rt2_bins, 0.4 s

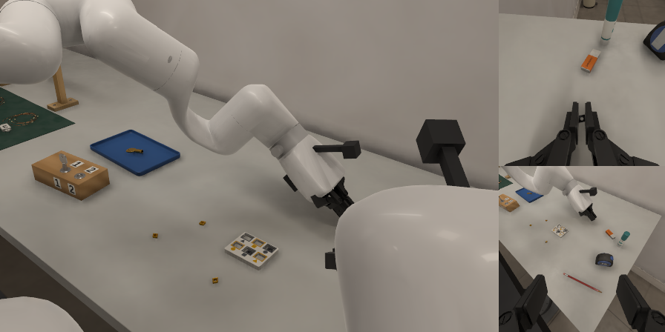R 353 -328 274, 57 57 -59, 70 -72 -1, 89. L 666 -94 54, 16 -76 -64, -98 -20 0, 8. Camera 9 -445 556, 64 58 -50, 68 -73 2

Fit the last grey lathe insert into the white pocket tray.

0 128 128 128 128 128 128 0 75 170 134 128 127 119 236
